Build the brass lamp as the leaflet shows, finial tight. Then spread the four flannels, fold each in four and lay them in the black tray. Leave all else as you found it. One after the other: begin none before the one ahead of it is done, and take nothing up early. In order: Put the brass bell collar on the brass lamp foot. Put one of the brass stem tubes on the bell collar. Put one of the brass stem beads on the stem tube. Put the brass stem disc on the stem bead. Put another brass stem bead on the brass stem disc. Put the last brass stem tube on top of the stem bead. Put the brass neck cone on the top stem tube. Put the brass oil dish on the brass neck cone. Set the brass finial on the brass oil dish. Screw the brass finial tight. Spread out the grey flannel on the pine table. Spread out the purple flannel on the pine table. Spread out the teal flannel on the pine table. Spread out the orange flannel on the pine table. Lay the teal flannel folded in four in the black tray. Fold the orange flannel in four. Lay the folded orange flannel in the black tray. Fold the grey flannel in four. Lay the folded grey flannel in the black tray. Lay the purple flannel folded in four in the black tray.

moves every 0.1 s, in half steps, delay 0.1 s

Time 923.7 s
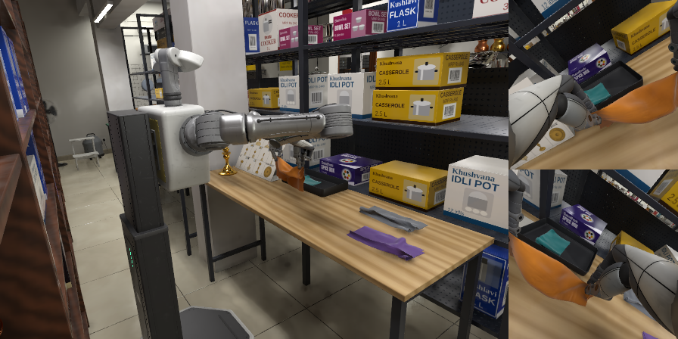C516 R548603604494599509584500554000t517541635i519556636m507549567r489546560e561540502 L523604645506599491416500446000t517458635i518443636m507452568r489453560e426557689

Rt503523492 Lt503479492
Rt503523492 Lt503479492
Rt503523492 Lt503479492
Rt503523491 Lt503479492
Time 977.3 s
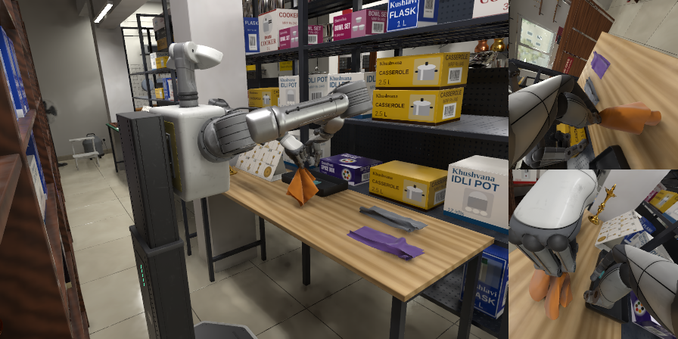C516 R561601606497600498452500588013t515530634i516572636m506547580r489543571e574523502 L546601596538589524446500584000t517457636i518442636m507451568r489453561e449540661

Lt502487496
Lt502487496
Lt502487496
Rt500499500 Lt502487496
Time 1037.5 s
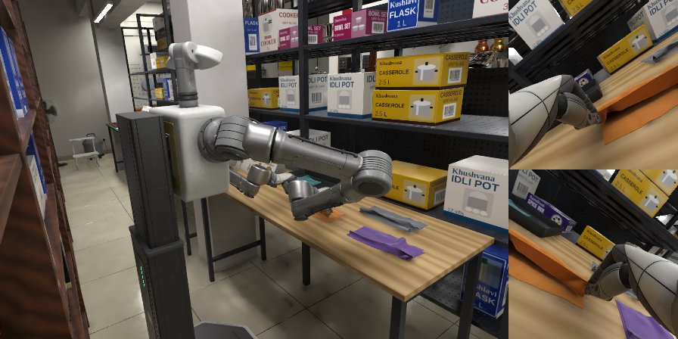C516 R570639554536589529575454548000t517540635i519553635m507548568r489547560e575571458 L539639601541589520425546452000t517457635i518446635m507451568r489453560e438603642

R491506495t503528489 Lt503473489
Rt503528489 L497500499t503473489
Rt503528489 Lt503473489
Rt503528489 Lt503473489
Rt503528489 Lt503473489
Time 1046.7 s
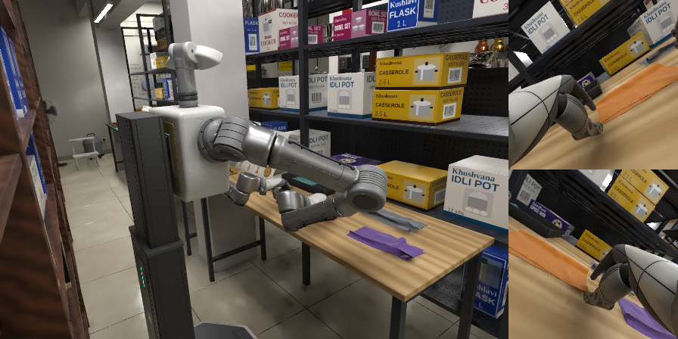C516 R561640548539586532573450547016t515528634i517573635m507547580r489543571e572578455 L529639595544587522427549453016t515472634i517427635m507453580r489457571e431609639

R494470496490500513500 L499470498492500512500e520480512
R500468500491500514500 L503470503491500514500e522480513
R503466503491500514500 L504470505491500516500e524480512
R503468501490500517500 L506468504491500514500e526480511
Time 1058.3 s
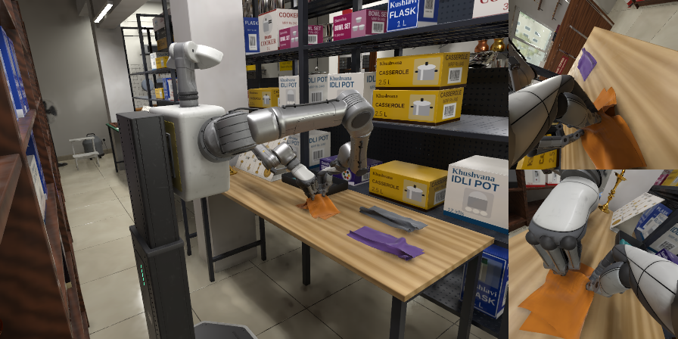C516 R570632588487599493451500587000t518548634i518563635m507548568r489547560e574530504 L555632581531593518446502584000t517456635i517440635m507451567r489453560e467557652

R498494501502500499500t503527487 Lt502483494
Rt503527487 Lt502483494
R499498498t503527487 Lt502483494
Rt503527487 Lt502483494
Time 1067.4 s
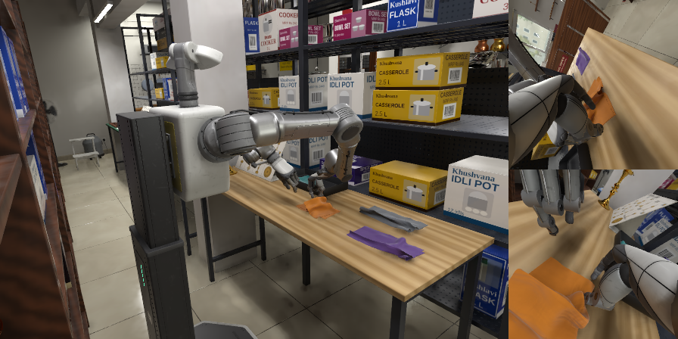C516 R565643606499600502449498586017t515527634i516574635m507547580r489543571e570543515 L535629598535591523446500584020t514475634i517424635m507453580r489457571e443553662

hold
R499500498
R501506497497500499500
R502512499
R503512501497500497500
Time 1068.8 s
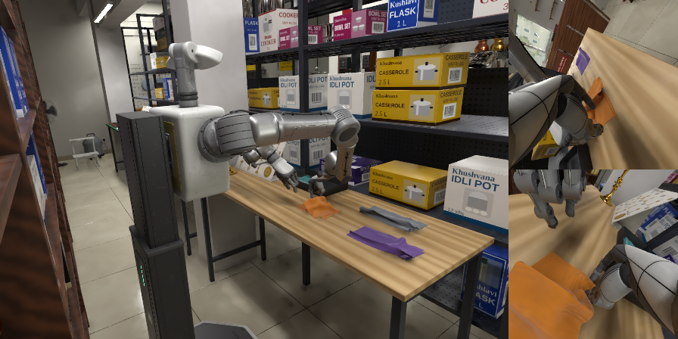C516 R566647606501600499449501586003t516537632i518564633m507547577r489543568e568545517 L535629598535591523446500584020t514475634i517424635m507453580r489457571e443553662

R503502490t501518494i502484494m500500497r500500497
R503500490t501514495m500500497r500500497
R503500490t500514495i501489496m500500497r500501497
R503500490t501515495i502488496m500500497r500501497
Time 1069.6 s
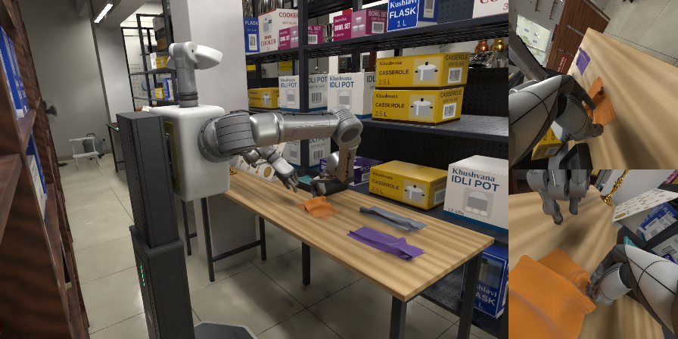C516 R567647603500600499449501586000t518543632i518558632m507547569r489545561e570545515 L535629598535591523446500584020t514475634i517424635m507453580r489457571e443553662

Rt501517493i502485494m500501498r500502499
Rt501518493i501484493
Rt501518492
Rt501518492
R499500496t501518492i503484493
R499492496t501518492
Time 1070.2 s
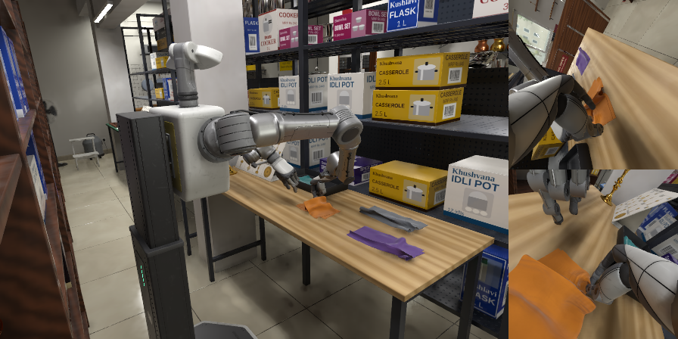C516 R567647603500600499449501586000t518543632i518558632m507548568r489547560e570544515 L535629598535591523446500584020t514475634i517424635m507453580r489457571e443553662

R497482499t501519492 L500498496501500497500
R498470501t501519492 L500498494
R497462499t501519492i503483493 L497498493503500497500
R496460500t501519492 L496498491503500497500
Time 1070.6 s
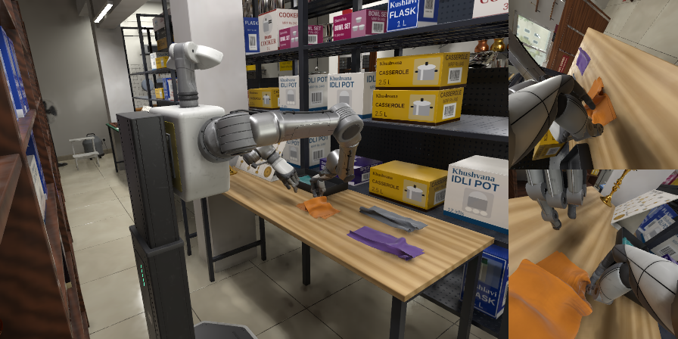C516 R567642604500600499449501586000t517543632i518558633m507548567r489547560e570540514 L535628598537590524446500584020t514475634i517424635m507453580r489457571e442554662

R495460498503498501500t501519492 L498500490503500497500
R494460496502500499500t502520492 L499500492503500497500
R493460494501500497500t502520492 L499500492501500497500
R493458494503500497500t502520492 L497498493500500496500
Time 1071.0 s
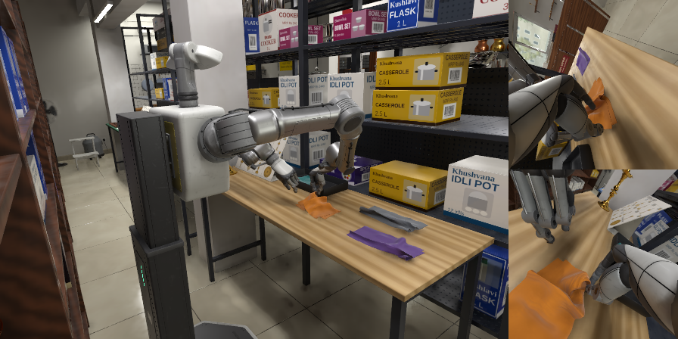C516 R566634604501600500449500586000t517543633i518558633m507548567r489547560e571532513 L535629596539589526446500584020t514475634i517424635m507453580r489457571e442557662

R493458494t502520491i503482492 L497498493502500495500
R493460492501500497500t502520491 L496498491
R491462493501500497500t502520492 L494500491502500499500
R493470494t502519492 L495500493503500497500
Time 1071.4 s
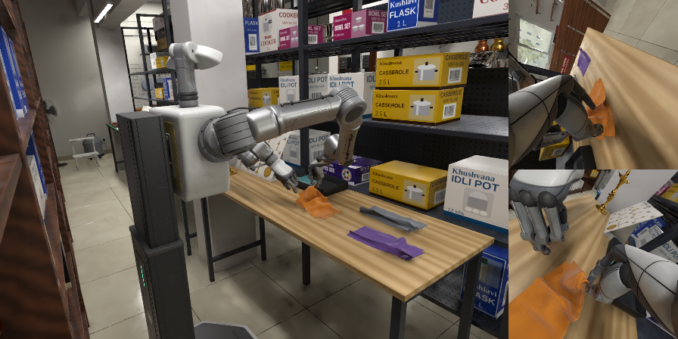C516 R564625603504600502449500586000t518544632i526556633m507548567r489547560e571524510 L535628595541587526446500584020t514475634i517424635m507453580r489457571e441559662

R497478497502500499500t502519493i495485493 L498498494
R497488497t502519492 L499498496
Rt501519492
Rt502519492i497482491
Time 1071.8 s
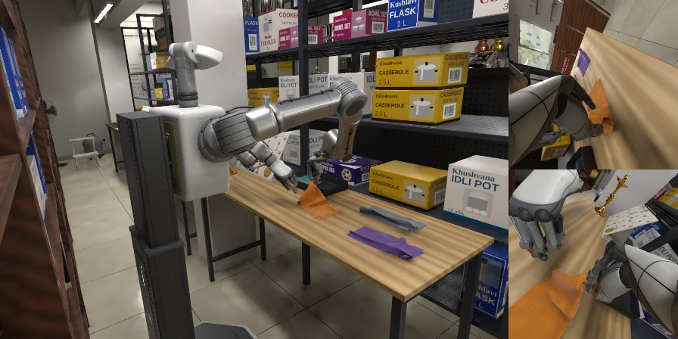C516 R564622602504600503449500586000t518546632i525557634m507548567r489547560e571522509 L534629595542587527446500584020t514475634i517424635m507453580r489457571e441560661

Rt501518492
Rt502518492i500479490
Rt501518492
Rt502518492
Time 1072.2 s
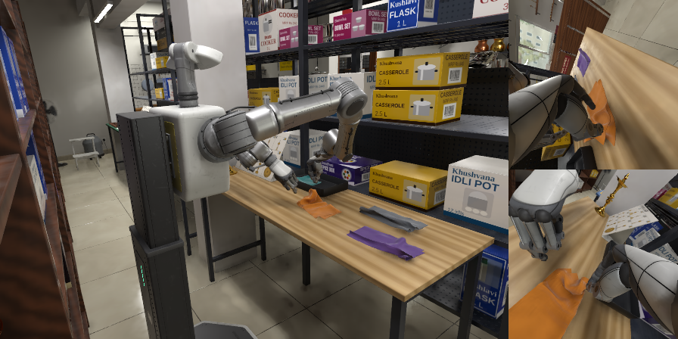C516 R564622602504600503449500586000t518547632i518557634m507548567r489547560e571522509 L534629595542587527446500584020t514475634i517424635m507453580r489457571e441560661

Rt499496503i499502502m500499513r500497511
Rt500498503i500501502
Ri500499501
Rt500502499i501496499
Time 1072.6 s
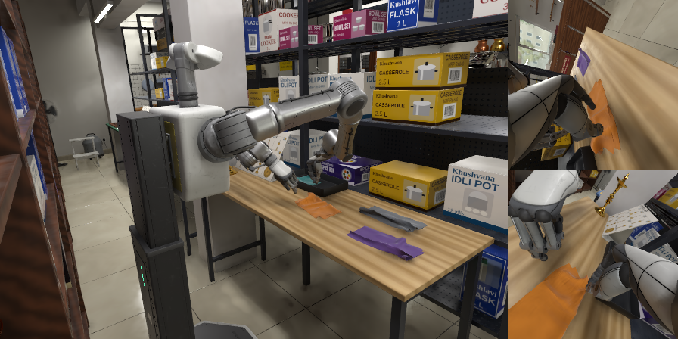C516 R564622602504600503449500586000t517544635i517559636m507547579r489544570e571522509 L534629595542587527446500584020t514475634i517424635m507453580r489457571e441560661

Rt501513495i502486495m500500498r500500498
Rt502520492i503480492m500500496r500500497 Lt500501500i500499500
R500502496t501512495i502488495m500500497 L500498496t499505500i499495500
R503508492t499495499i498504499m500500501r500500501 L503498492500502500500i500495500
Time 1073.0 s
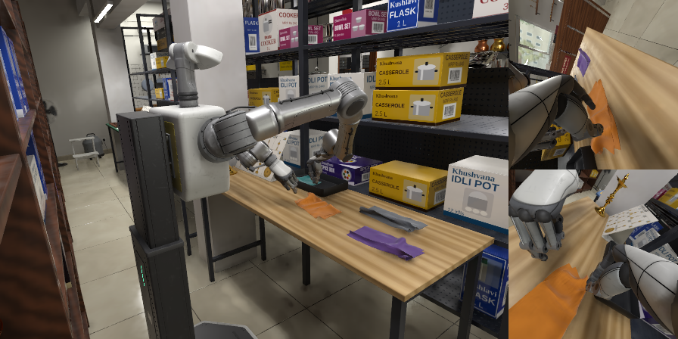C516 R564622602504600503449500586000t518547634i525556636m507547577r489544569e571523509 L534629594542587527446500584022t514476634i516422635m507453580r489457571e441560661

R506514489499502503500t497480500i492520500m500500503r500500503 L506498489
R508518488498504505500t496478501i498521501 L508498488499502503500
R508522488498504507500t497483501i498516501 L509498486499502503500
R507522486498502505500t499493500 L509498486
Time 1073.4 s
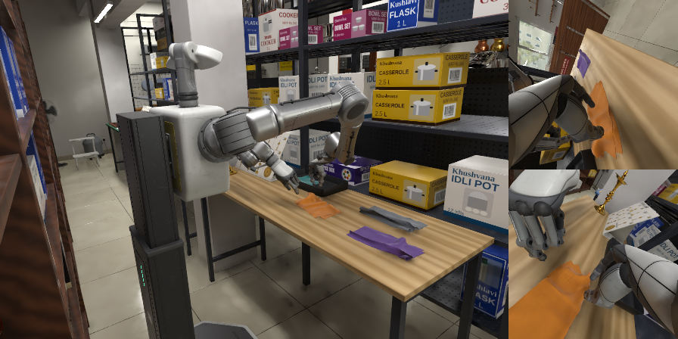C516 R566626600501600501451499587020t514526634i518576636m507547580r489544571e572526508 L536628592542587526447500585028t514479634i516419635m507453580r489457571e444560661

R507522486500502504500 L509498486500502500500
R506520489500504504500 L508498488501504502500
R506522489498504505500 L507500486
R504524490 L509498486498502501500
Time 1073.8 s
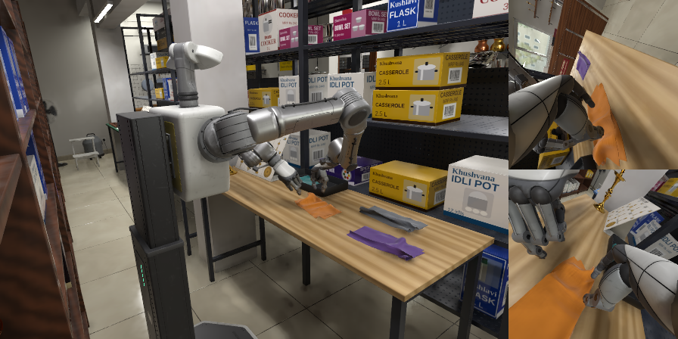C516 R567631598497600500453499588022t514524634i517577636m507547580r489544571e573531507 L538629590541588525449499586028t514479634i516419635m507453580r489457571e448559660

R503524492499502503500 L509498486498502501500
R502524495 L509498486498502501500e523492493
R500524496501502502500 L509500486498502501500
R503524497 L510500487500504500500
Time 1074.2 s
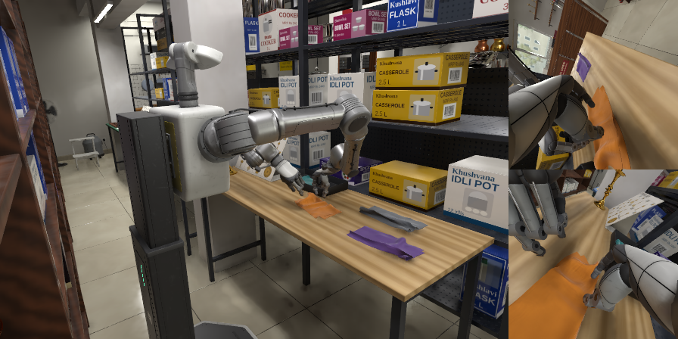C516 R568637597495600500454498589022t514524634i517577636m507547580r489544571e573536507 L541629587541588523450500587028t514479634i516419635m507453580r489457571e452558659

R502526495499500503500 L508500488501504502500
R500524496 L508500488500504500500
R500524496 L508502488500504500500
R500524496500502500500 L508502488500504500500
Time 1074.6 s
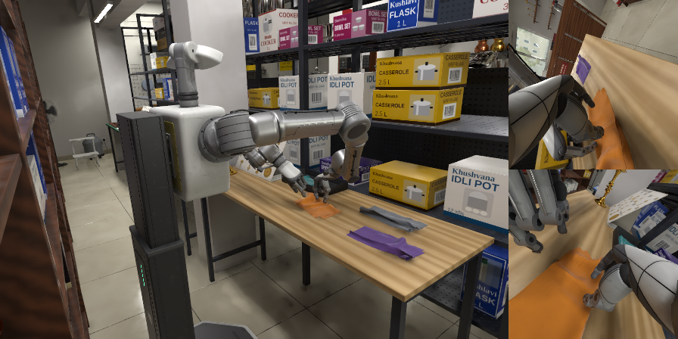C516 R569643597493600499454498589022t514524634i517577636m507547580r489544571e573542508 L543629585541588522453500588028t514479634i516419635m507453580r489457571e455558657

R501520497 L509500490500504500500
R501514497 L506500493
R499506498500500500500i500499499 L502500495500502500500
Rt500501500
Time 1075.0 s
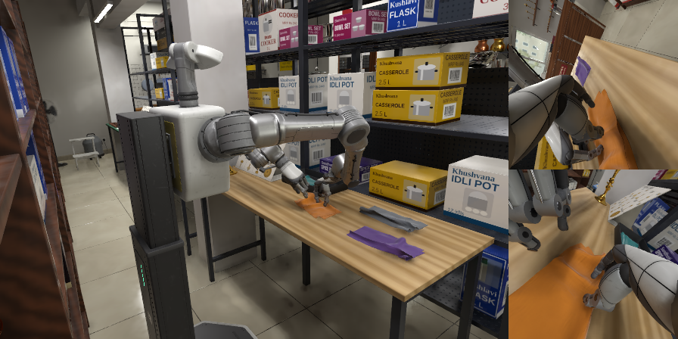C516 R569646596493600499455498589022t514524634i517577636m507547580r489544571e573544508 L544630583542588521455500589028t514479634i516419635m507453580r489457571e457558657

hold
Rt500500501i500501500
Rt500504500i500497500r500500499
Rt501509499i501492499m500500497r500500497
R500504496t501516496i501485496
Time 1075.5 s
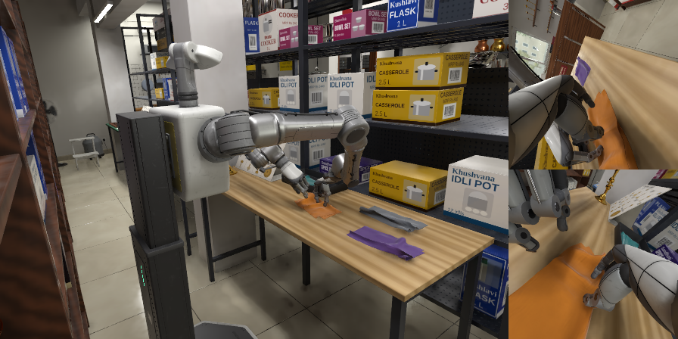C516 R569646596493600498455499589020t514525634i517575635m507547580r489544571e573544508 L544630583542588521455500589028t514479634i516419635m507453580r489457571e457558657

R502504493t502520495i502482495m500500496r500500497
R503502490t501516495i501486496m500500497r500500497
R503498490t500510497m500500497r500500497
R501498491t500508498i501493498m500500497r500500497
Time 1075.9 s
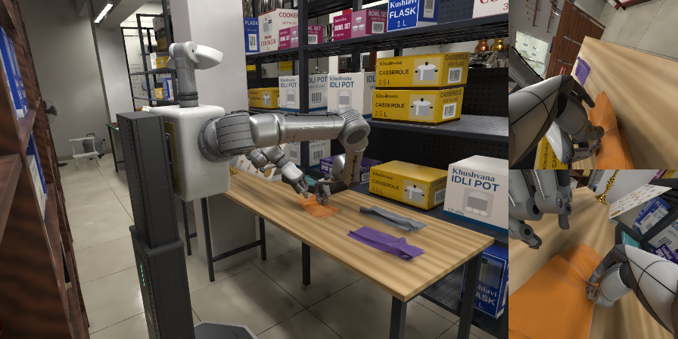C516 R570647595493600499455498589000t517541630i518561632m507547575r489544567e573545507 L545630583542588521455500589028t514479634i516419635m507453580r489457571e457558657

R502498493t499508498i501492498m500500497r500501497
R503498492t500508498i502491498m500500497r500501497
R503500492t500509498i502490497m500500497r500501497
R503500492t500510497i502490496m500500497r500501497
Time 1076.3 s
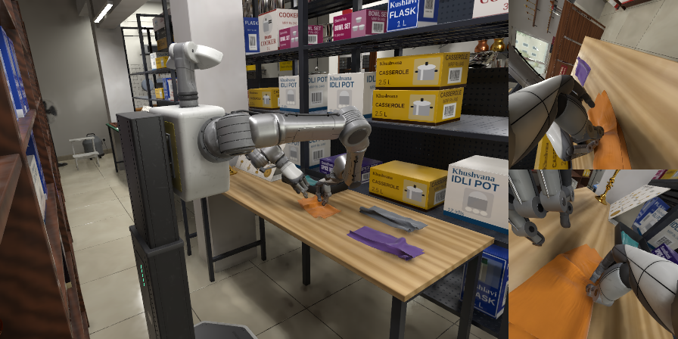C516 R571647594493600499455498589000t518543631i518560633m507547571r489545563e574545506 L544630583542588521455500589028t514479634i516419635m507453580r489457571e457558657

R503500492t500510497i501489496m500501497
R504500494t500510497i501488496r499501499
Rt500510497
Rt500511496i502487495
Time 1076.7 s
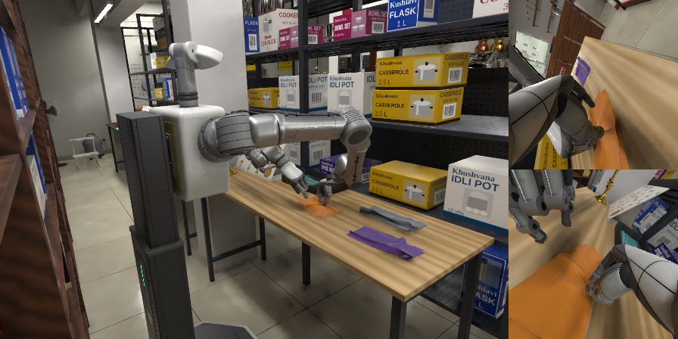C516 R572647593493600499455498589000t518543632i518560633m507548568r489546561e574545505 L544630583542588521455500589028t514479634i516419635m507453580r489457571e457558657

Rt500512496
Rt500512496i502486495
R497496499t500512496
R496492501t501512496
R493484505500498500500t501513495i503486494
R491476506501498497500t501514495i503485494
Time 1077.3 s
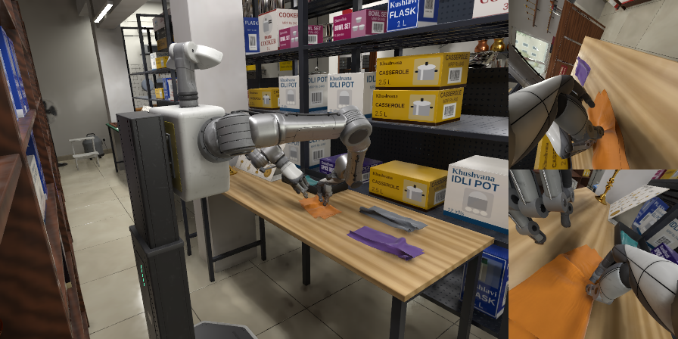C516 R571646594493600499455498589000t517543632i518559634m507548568r488546561e574543506 L545630583542588521455500589028t514479634i516419635m507453580r489457571e457558657

R491472506t501514495
R491472504501498497500t501514495
R490474502501498497500t501514495
R491472499502500495500t501514495
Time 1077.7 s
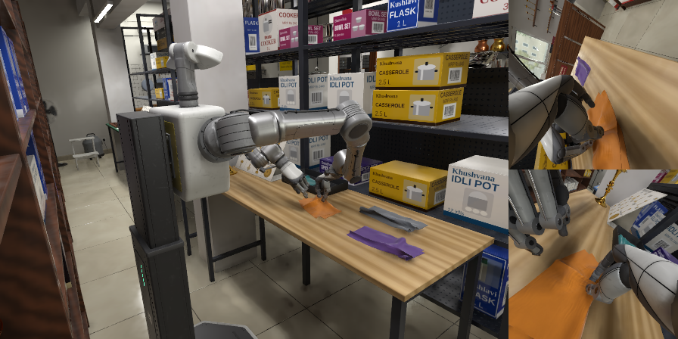C516 R570640595495600499454498589000t518543632i519560634m507548568r488546561e574538506 L544630583542588521455500589028t514479634i516419635m507453580r489457571e457558657

R490472497502500495500t501514495
R491472499502500495500t501514495
R490472497502500495500t501514495
R490472497502500493500t501514494
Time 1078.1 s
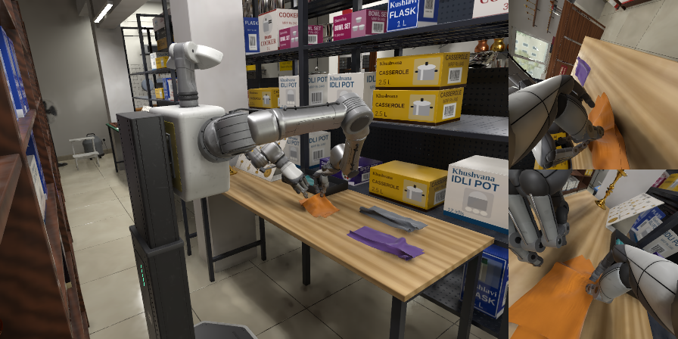C516 R568635595499600501454499589000t518544633i519560634m507548568r488546561e574532504 L544630583542588521455500589028t514479634i516419635m507453580r489457571e457558657

R493476498t501514494i502483493
R495484498501500497500t501514494
R495490498t501514495
Rt501515495
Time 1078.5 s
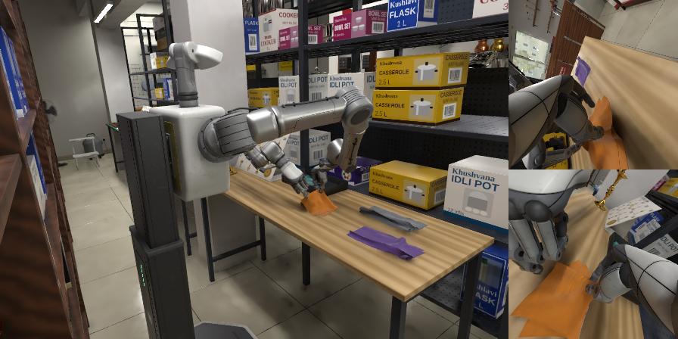C516 R567630595503600502454500589000t517543633i518560634m507548568r488546561e574528504 L544630583542588521455500589028t514479634i516419635m507453580r489457571e457558657

Rt501515495
Rt501515494
Rt501515494
Rt501515494 L498500501502504495500
Rt501515494 L498502507503508492500
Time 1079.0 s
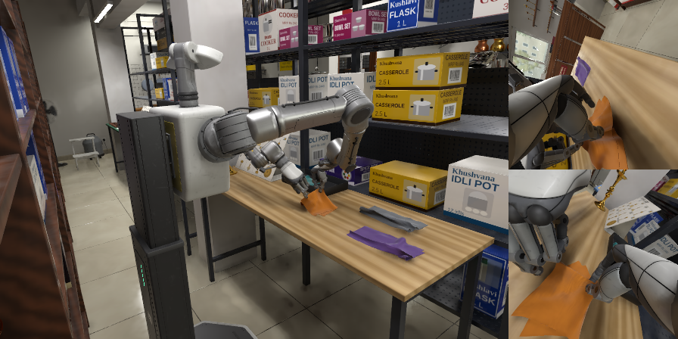C516 R567630595502600502454500589000t517544633i518560634m507548568r488546561e574528504 L545630583542588521455500589028t514479634i516419635m507453580r489457571e457558657

Rt501515494 L499506513504512488500
Rt501515494 L500510517506516483500
Rt501515494 L500512517506520483500
Rt501515494 L500512517506520483500
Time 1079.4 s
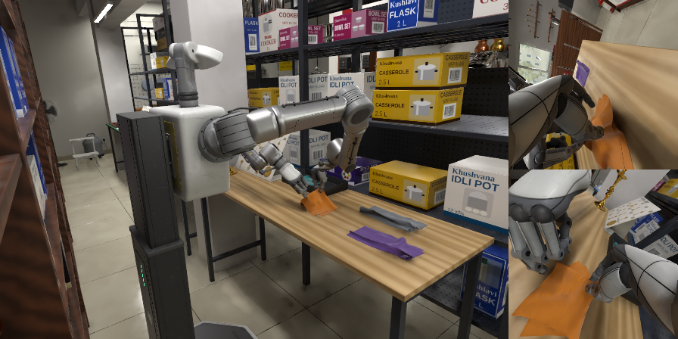C516 R567630595502600502454500589000t517544633i518560634m507548568r488546561e574528504 L545632586553582519465501594028t514479634i516419635m507453580r489457571e451561658

Rt501515494 L501512519506518483500
Rt501515494 L503512518506518483500
R499498498499500498500t501515494 L506514515505514485500
Rt501515494 L510516509503508490500
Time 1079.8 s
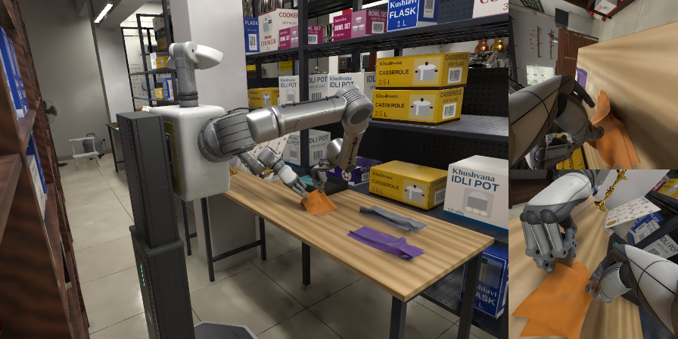C516 R567630595503600502454500589000t517544633i518560634m507548568r488546561e574528504 L546634590566574514478500598028t514479634i516419635m507453580r489457571e446565659

Rt501515494 L515520505
Rt501515494 L518520502502502499500
Rt501515494 L518520502
Rt501515494 L517520500500500500500
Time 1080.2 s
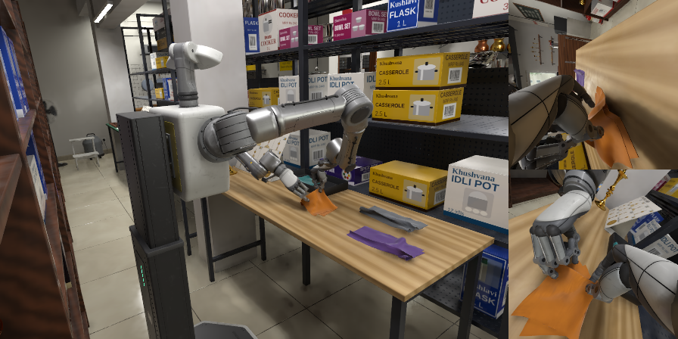C516 R567630595503600501454500589000t517544633i518560634m507548568r488546561e574528504 L550639592568572513481500598028t514479634i516419635m507453580r489457571e449568657

Rt501515494 L513516499
Rt501515494 L509512501
Rt501515494 L504506500
Rt501515494
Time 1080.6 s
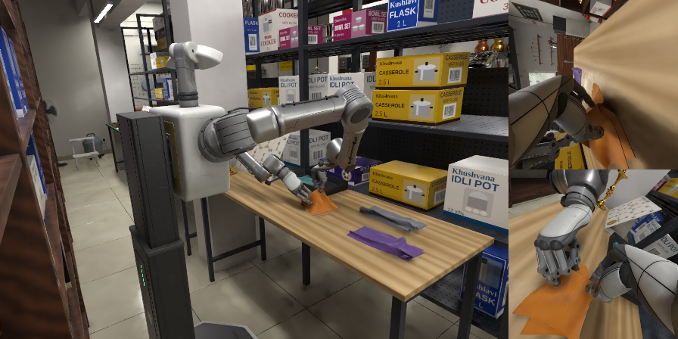C516 R567630595503600501454500589000t517544633i518560634m507548568r488546561e574528504 L553642592568572513481500598028t514479634i516419635m507453580r489457571e450570656

Rt501515494 L499498498
Rt501515494
Rt501515494 Lt501497500
Rt501515494 Lt501494500i500503500
Rt501515494 L499500498t501494500i500504500
Rt501515494 Lt501495500
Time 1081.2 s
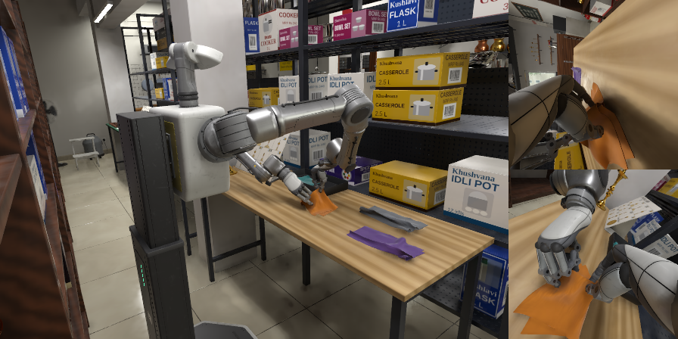C516 R567630595503600501454500589000t517544633i518560634m507548568r488546561e574528504 L553642592568572513481500598023t514476634i517420635m507453580r489457571e450570656

Rt501515494 Lt501496500i500504500
Rt501515494 Lt501496500i500504500
Rt501515494 Lt501496500
Rt501515494 Lt501496500i500504500
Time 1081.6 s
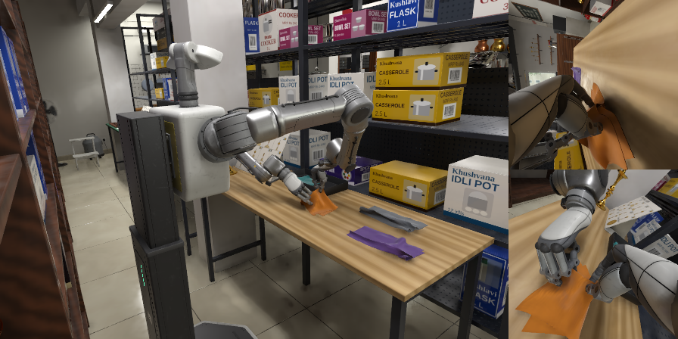C516 R567630595503600501454500589000t517544633i518560634m507548568r488546561e574528504 L553642592568572513481500598016t515471634i517425635m507453580r489457571e450570656

Rt501515494 Lt501496500i500504500
Rt501515494 Lt501496500
Rt501515494 Lt501496500i500504500
Rt501515494 Lt501496500i500504500
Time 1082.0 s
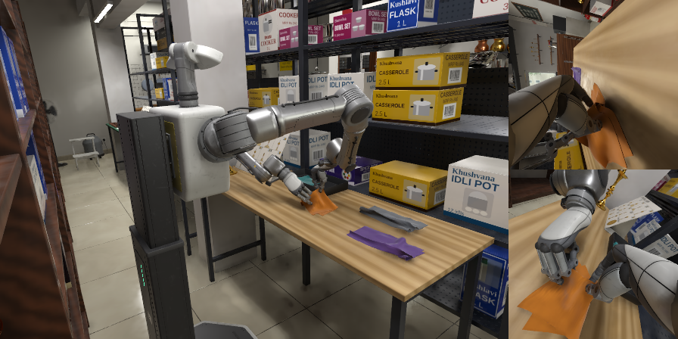C516 R567630595503600501454500589000t517544633i518560634m507548568r488546561e574528504 L553642592568572513481500598009t516466634i517429635m507453580r489457571e450570656

Rt501515494 Lt501496500i500504500
Rt501515494 Lt501496500i500504500
Rt501515494 Lt501496500i500504500
Rt501515494 Lt500496500i500504500
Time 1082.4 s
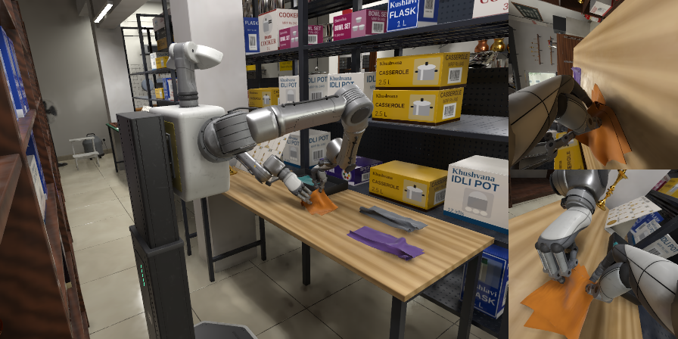C516 R567630595503600501454500589000t517544633i518560634m507548568r488546561e574528504 L553642593568572513481500598002t517461634i517434635m507453580r489457571e450570656

Rt501515494 Lt500496500i500505500
Rt501515494 Lt501496500i501505500
Rt501515494 Lt501496500i501505500
Rt501515494 Lt501495500i501506500
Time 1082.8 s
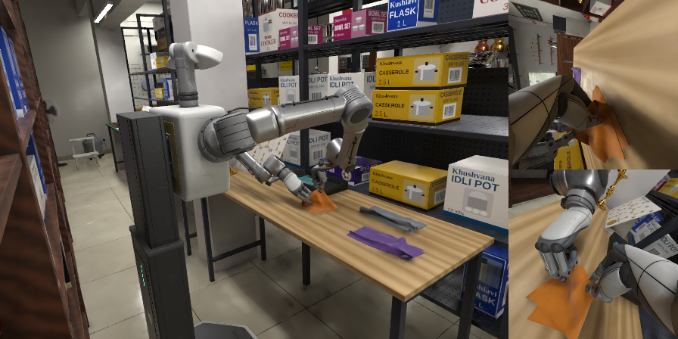C516 R567630595503600501454500589000t517544633i518560634m507548568r488546561e574528504 L553642593568572513481500598000t517457635i517438636m507453580r489457571e450570656

Rt501515494 Lt501495500i501506500
Rt501515494 Lt501493499i501508498
Rt501515494 Li501507498
Rt501515494 Lt502486495i502515495m500500498r500500498
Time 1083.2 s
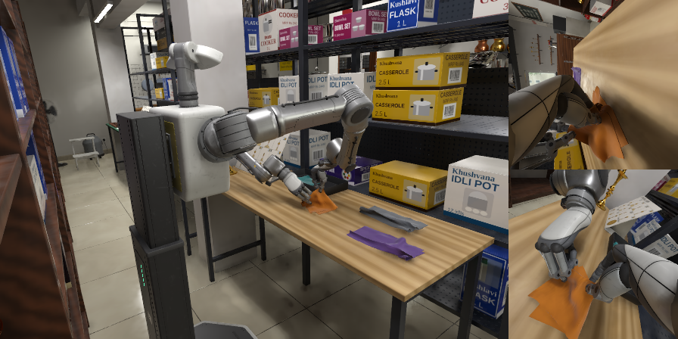C516 R567630595503600501454500589000t517544633i518560634m507548568r488546561e574528504 L553642592568572513481500598000t517457636i517439637m507453580r489457571e450570656

Rt501515494 Lt503479492i504522492m500500496r500500497
Rt501515494 Lt503475490i504526490r500500497
Rt501515494 Lt503476490m500500497r500500497
Rt501515494 L499500498t503476491m500500497r500500497
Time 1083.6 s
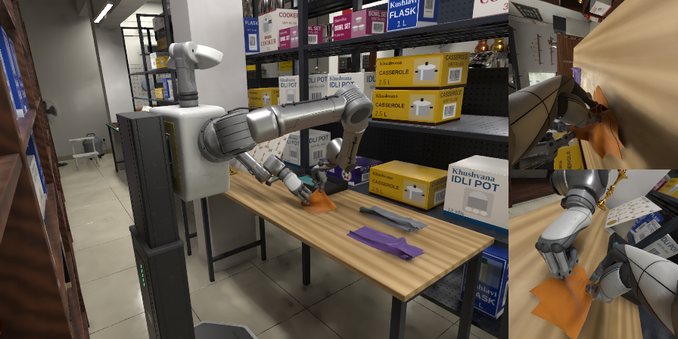C516 R567630595503600501454500589000t517544633i518560634m507548568r488546561e574528504 L553642593568572513481500598000t517456635i522441637m507452576r490457568e450570656

Rt501515494 L500502500t503476490m500500497r500500497
Rt501515494 Lt503475490m500500497r500500497
Rt501515494 L497502499t503475490m500500497r500499497
Rt501515494 L497502499t503475490m500500497r500499497
